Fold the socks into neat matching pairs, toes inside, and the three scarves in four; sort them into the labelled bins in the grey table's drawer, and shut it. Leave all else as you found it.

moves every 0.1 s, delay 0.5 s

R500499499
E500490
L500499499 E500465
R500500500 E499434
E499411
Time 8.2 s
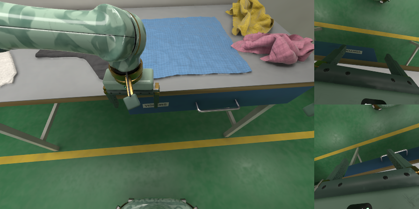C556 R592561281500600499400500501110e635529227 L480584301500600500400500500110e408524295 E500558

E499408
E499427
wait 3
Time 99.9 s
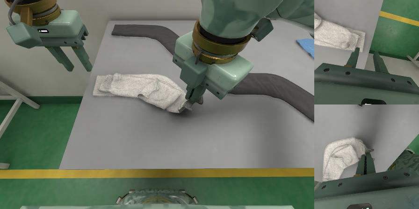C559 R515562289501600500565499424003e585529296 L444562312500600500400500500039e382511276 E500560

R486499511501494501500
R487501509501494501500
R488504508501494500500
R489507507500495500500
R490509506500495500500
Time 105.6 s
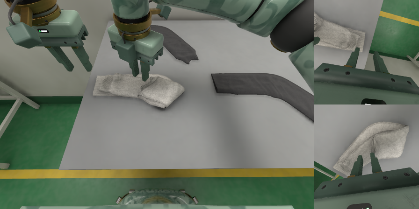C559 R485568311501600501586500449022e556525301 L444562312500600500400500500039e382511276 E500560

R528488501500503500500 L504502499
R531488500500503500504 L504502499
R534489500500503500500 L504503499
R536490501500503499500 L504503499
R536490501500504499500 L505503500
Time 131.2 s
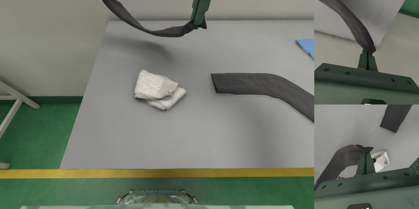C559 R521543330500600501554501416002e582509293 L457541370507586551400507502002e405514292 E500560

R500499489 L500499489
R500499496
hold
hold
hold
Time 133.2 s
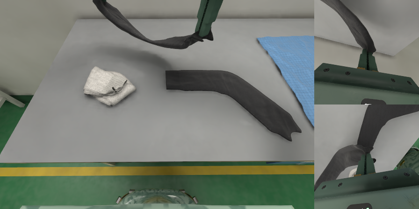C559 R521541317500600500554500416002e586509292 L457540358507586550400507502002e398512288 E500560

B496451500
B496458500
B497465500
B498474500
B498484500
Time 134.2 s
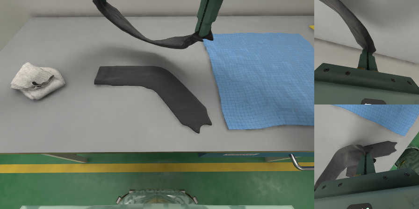C559 R521541317500600500554500416002e585509292 L457540358507586550400507502002e397512288 E500560

hold
hold
R503502496 L502501495
R507504492 L505503490
R509505489 L506505487
R509506489 L505506487
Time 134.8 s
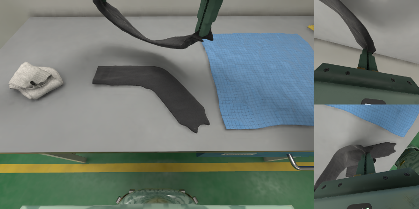C559 R521541317500600500554500416002e586509292 L457540358507586550400507502002e398512288 E500560

R508508489 L505508486
R507509488 L505509486
R507510487 L505510485
R506511487 L504511485
R505512487 L502512486
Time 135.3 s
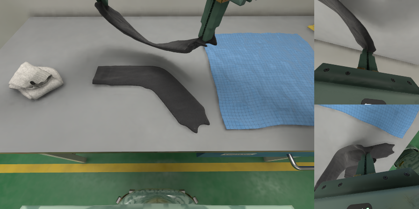C559 R524543314500600501554500416002e590511290 L459542354507586551400507502002e396512288 E500560

R503514487 L501513486
R501515488 L500514486
R499516489 L499516488
R497517489 L497518489
R495518489 L495518489
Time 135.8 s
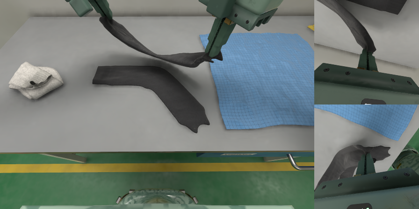C559 R527549308500600501554501416002e596516289 L462548346507586551400507502002e394514286 E500560

R493517488 L493517488
R493516487 L493516488
R493514487 L493514487
R493513486 L493513486
R493513486 L493513486
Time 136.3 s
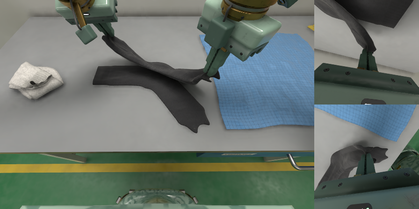C559 R527559301500600500554501416002e597523289 L461557340507586550400507502002e390518285 E500560

R494513487499500499500 L494513487
R495513488 L494513489
R495512490 L494512490
R496511490 L495511491
R497511491 L496511492
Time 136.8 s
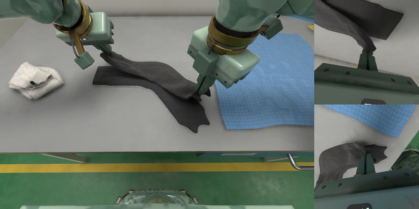C559 R523567294500600501554501416002e594530292 L457566333507586551400507502002e384522281 E500560

R498510493 L496510493
R498508494 L496508494
R499504496 L498504496
hold
hold
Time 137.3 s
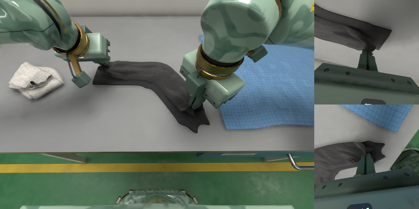C559 R521574289500600500554500416002e592535293 L454573327507586550400507502002e381526278 E500560

R500500498 L499500499
L498500498
R501500497 L498500497
R501501497 L498500497
R501501496 L497500497
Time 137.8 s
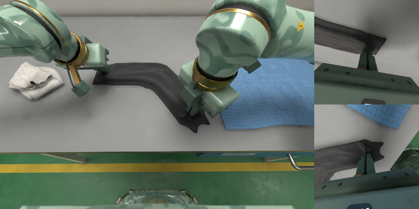C559 R520577287500600500554500416002e591536293 L453576325507586550400507502002e380527277 E500560

R502501496 L497500496
R502501496 L497500496
R501501497 L497501497
R501500497 L498501497
L498500497
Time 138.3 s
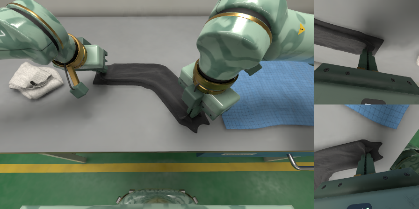C559 R520578285500600500554500416002e591537293 L451576324507586550400507502002e378528276 E500560

R500500498
R500500499
hold
hold
hold
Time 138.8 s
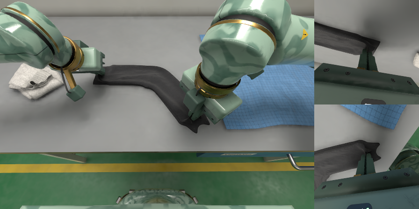C559 R521578284500600500554500416002e592537293 L450577323507586550400507502002e377528274 E500560

hold
R500500499 L500500499
R500501499 L500501499
R500501499501501500511 L500501500500500500510
R501500498 L498500500
R501499497500500500506 L497499499500500500513
R501500497 L496499499
R502501497500500500508 L496499499500500500507
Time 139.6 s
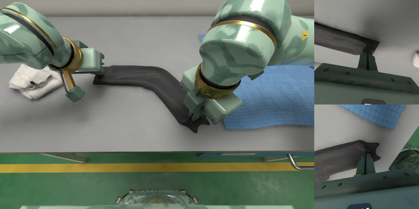C559 R521579284500600500554500416002e592538293 L450577323507586550400507502002e377528274 E500560

R502500497 L496500499
R502500497500500500508 L496500500500500500508
R502501496 L496500500
R502501496500500500509 L496500499500500500507
R502500497 L496500499
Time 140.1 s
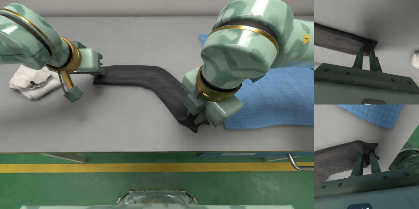C559 R522579283500600501554500416027e593538292 L448577323507586550400507502024e376529273 E500560

R501500497 L496500500
L497500500
hold
hold
hold
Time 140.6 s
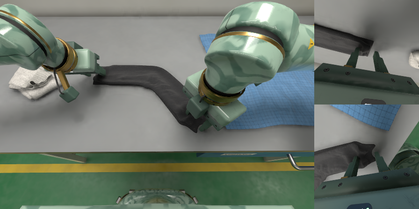C559 R523580281500600501554501416044e593539292 L446578323507586550400507502039e374529271 E500560

L500491499
L500482499
L501479499
L500481500
L499486499495500500500
L499491498490500500500
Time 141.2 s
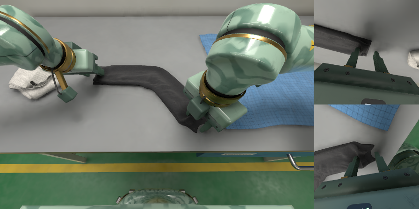C559 R523580281500600501554500416044e593539292 L445577323507586550400507502039e374529270 E500560

L498493499488501500500
L497494499487501499504
L495495499487500499500
L495496500487500499500
L494496501487501500500
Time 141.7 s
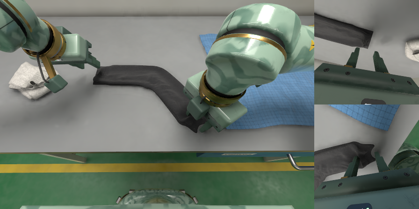C559 R523580281500600501554500416044e593539292 L445568322508589546400508502039e375523271 E500560

L493497501488501500500
L493498501489501499500
L493498501490500499503
L493498502491500500500
L494499501493501500500
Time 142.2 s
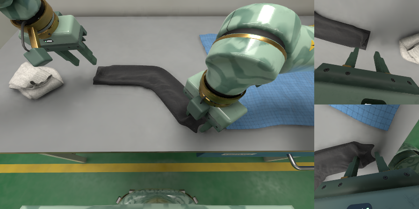C559 R523580281500600501554500416044e593539292 L443566322510597522400510501043e377520273 E500560

hold
L499499500499500500500
hold
hold
hold
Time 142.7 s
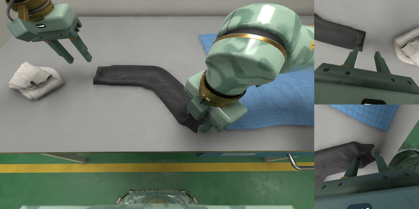C559 R523580281500600501554500416044e593539292 L439565323511599502401511500046e379519275 E500560

R501500499
R501501499
R500502500
R500502500
R500502499
R500502499500500500495
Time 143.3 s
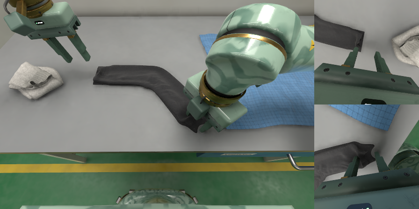C559 R523580281500600501554500416044e594539292 L439565324511599500401511501046e379519275 E500560

R499502500
R499502501499500500491
R499501501
R499501501499500499495
R499502502
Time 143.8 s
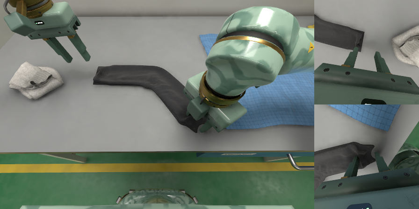C559 R523580281500600501554501416044e594539292 L439565324511599500401511501046e379519276 E500560

R499502501500500500495
R499502502
R499502502499500500495
R498502502
R499501501500500499492
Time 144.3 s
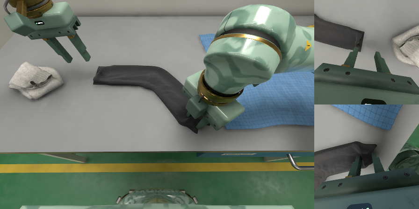C559 R522580282500600500554500416029e593539292 L439565324511599500401511501046e379519275 E500560

R498502502
R499502502500500500497
R499502502
R498501502499500500495
R498502502
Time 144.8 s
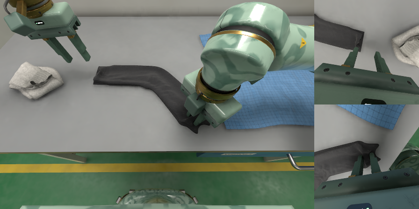C559 R521580283500600501554501416012e592539292 L439565324511599500401511501046e379519276 E500560

R499502502
hold
R499502501
hold
hold
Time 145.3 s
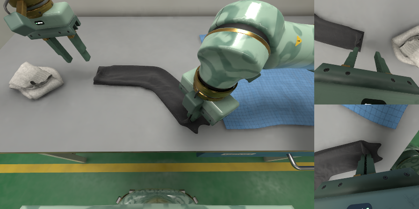C559 R520580285500600500554500416003e592539293 L439565324511599500401511501046e379519276 E500560

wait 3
R499498501
R499495502
R498493502
R498490501
R498488502
R499488502 L500500499
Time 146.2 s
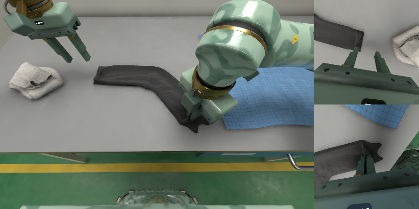C559 R520580285500600500554500416003e591538293 L439565324511599500401511501046e379519276 E500560

R499489501
R499490501
R499491502
R499493501
R499496500
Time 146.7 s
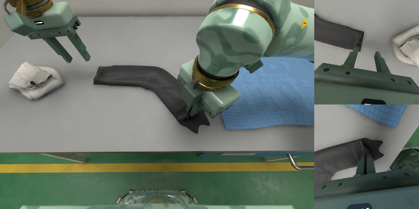C559 R519575286500600500554500416003e590535294 L439565324511599500401511501046e379519275 E500560

hold
hold
hold
hold
R499495502501499500500
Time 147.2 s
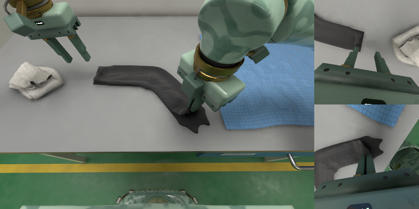C559 R519571287500600500554500416003e590532294 L439565324511599500401511501046e379519275 E500560

R498490505501498500500
R496487506500497500500
R495487507
R495487508500498500500
R494487509500497501500
R492488510501496501500
R491489511501496500500
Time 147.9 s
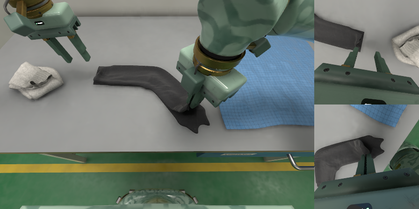C559 R518567289500600500556500417003e588529294 L439565324511599500401511501046e379519275 E500560

R491493512500496500500
R490496513500495500500
R488498514501494500500
R485498515501493501500
R484499515500493501500
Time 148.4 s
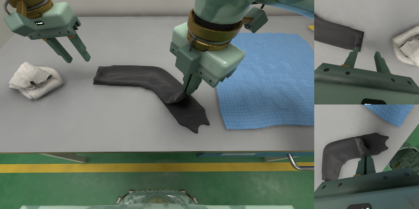C559 R514561295500600501561500420003e585524295 L439565324511599500401511501046e379519275 E500560

R484499515500493500500
R484499514501492500500
R484500513501492501500
R485503512501494501500
R486506510501495500500
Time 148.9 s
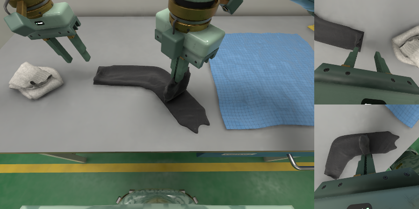C559 R507560303500600500569500428003e578521297 L439565324511599500401511501046e379519275 E500560

R486510509500494500500
R486513508500494501500
R488515507501495501500
R489515506501496500500
R490514505500496500500
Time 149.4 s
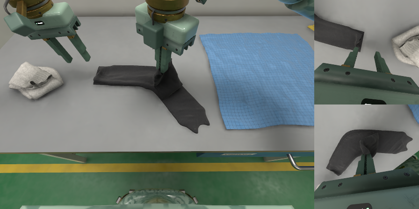C559 R498561310500600500578500438003e569520299 L439565324511599500401511501046e379519275 E500560

R491514504500496500500
R493513503
R494511503
R496510502
R497509501
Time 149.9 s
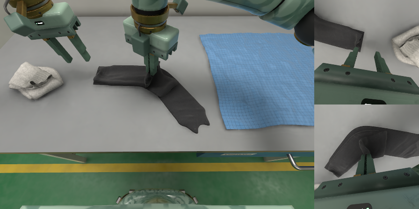C559 R491569314500600500584500445003e563524300 L439565324511599500401511501046e379519275 E500560

R498505500
hold
hold
R500499500500500501510
R499500501
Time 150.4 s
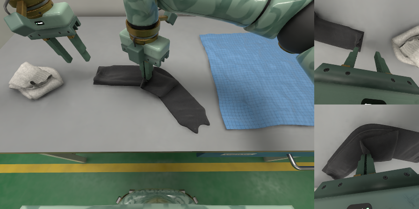C559 R488576316500600500585500447003e560527301 L439565324511599500401511501046e379519275 E500560

R498500501500500500507
R497499501
R497499501500500500507
R497500501
R497500501
R499500500
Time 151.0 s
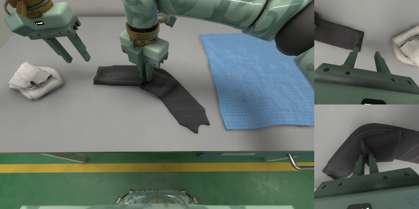C559 R488577316499600500585501447015e559528301 L439565324511599500401511501046e379519275 E500560

R500501499
hold
R499501500
R497500501
R494500503
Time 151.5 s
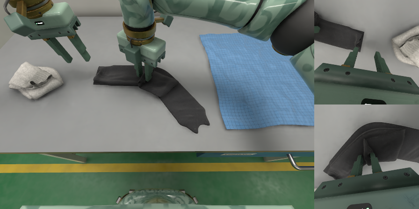C559 R486577317500600500585500447022e558528301 L439565324511599500401511501046e379519275 E500560

R493500504
R493501504
R493501504
R492501503
R492500503
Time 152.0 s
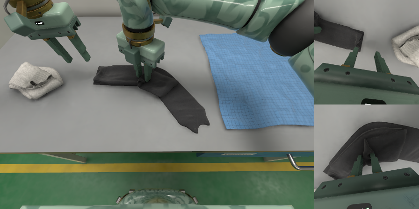C559 R485577318500600500585500447022e556528301 L439565324511599500401511501046e379519275 E500560

R493500503
R496500502
hold
hold
hold
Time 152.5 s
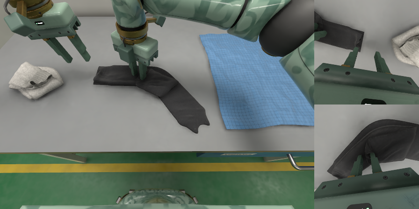C559 R481578320500600500585500447022e551528301 L439565324511599500401511501046e379519275 E500560

R500491499
R500482499
R500479499
R501481499
R502487499500501500500
R504492497500503500504
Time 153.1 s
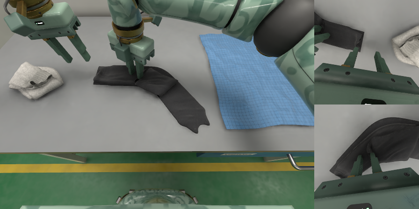C559 R480578321500600500585500447022e550527301 L439565324511599500401511501046e379519275 E500560

R510494492500504500500
R515495488500505499500
R521495484500505499500
R525495480500505500505
R529496477500506500500
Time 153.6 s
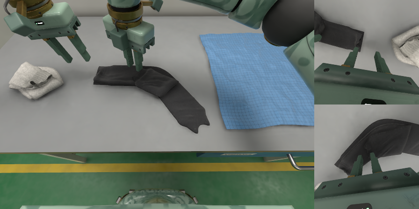C559 R480569321500600500584501446023e551522300 L439565324511599500401511501046e379519275 E500560

R532497475499506499500
R533498473499505499500
R532499473499505499505
R529499474499506499500
R527500475499506499500
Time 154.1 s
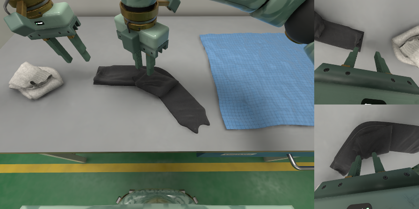C559 R491567313500600501578501438031e564522300 L439565324511599500401511501046e379519275 E500560

R526502474499507500500
R525504473499508500500
R523506474499507499500
R521508476500507499500
R517509480500507499500
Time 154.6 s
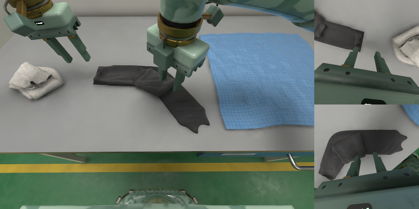C559 R508566299500600501571500430036e581524297 L439565324511599500401511501046e379519275 E500560

R512510485499506499500
R507512491499504500500e505514497
R503514495499503500500
R502515497
R501515499
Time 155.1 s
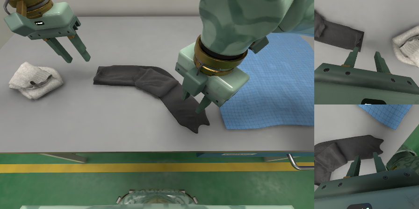C559 R520569285500600501561501421036e592529293 L439565324511599500401511501046e379519275 E500560

R500510500
hold
hold
hold
hold
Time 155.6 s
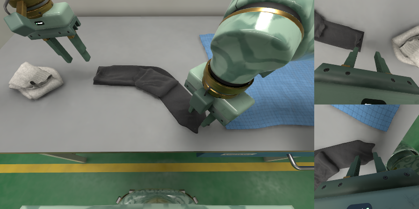C559 R523577282500600500556500417036e594536292 L439565324511599500401511501046e379519275 E500560

R500501499
R500502499
R500502499
R500501499
R500501499
R500502500
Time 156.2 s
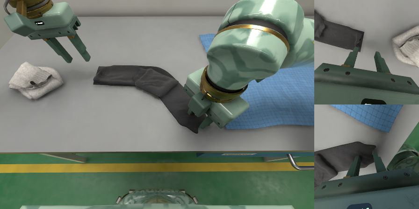C559 R523579282500600500556500417036e594537292 L439565324511599500401511501046e379519275 E500560

R500502500
R500502499
R500502499
R500502500501500500495
R499502501
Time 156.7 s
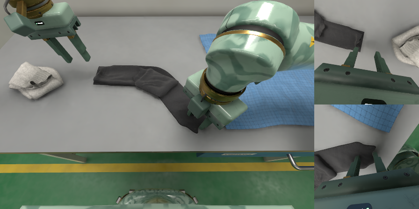C559 R523580282500600500556500417036e594538291 L439565324511599500401511501046e379519275 E500560

R499502501500500500493
R499502502
R499502501499500500497
R499502502
R499502502499500499494
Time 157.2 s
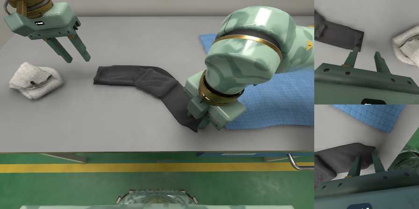C559 R523581282500600501556501417031e594538292 L439565324511599500401511501046e379519275 E500560

R498502502
R499502501500500500497
R499502502
R498502502500500500496
R498502502
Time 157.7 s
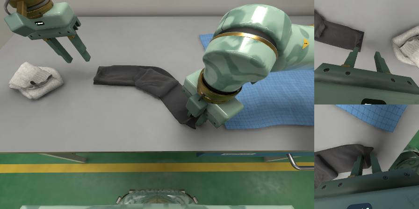C559 R522581284500600500556500417016e594538292 L439565324511599500401511501046e379519275 E500560

R499502502500500500495
R498502503
hold
hold
R499501501
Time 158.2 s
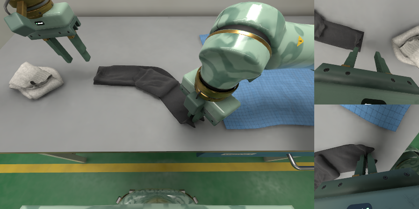C559 R521581284500600500556500417007e593538292 L439565324511599500401511501046e379519276 E500560

hold
hold
R499502500
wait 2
R500496500
R499492501
R498489502
R498486502
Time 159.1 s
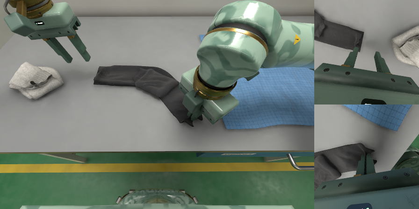C559 R521581285500600501556500417002e592538293 L439565324511599500401511501046e379519276 E500560

R498485502
R498485503
R497485505500499500500
R496484506500498500500
R494484508500498500500
